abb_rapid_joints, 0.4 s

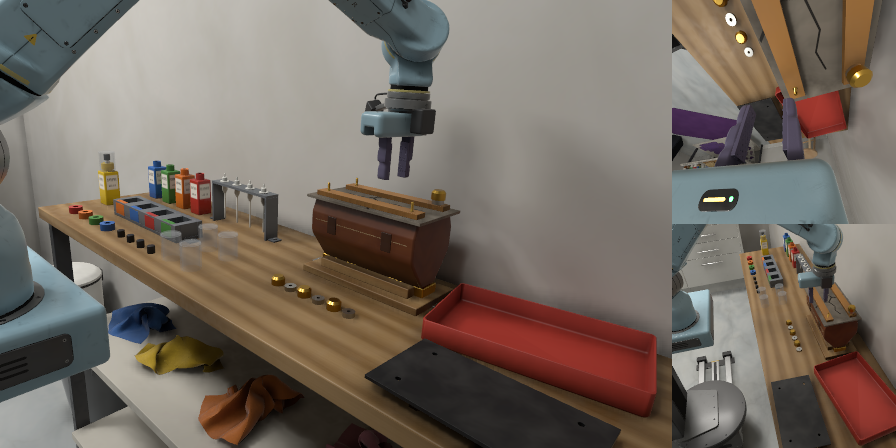R joints 29 38 7 81 -25 71 56, 587 -243 229, 0 0 -100, 99 -12 0, 34. Torso joints 540. Base. Camera -27 -654 350, 72 63 -28, 67 -74 5
MoveAbsJ [29.3,38.3,7.5,81.5,-24.9,71.5,56.1], vmax, fine, tool0;
g_MoveTo 33.8;
Set_torso [540.4];
Set_base [0.0,0.0,0.0];

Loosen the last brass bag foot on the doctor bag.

MoveAbsJ [25.1,52.2,4.8,54.3,-29.3,87.5,52.8], vmax, fine, tool0;
Set_base [0.0,-0.1,0.0];
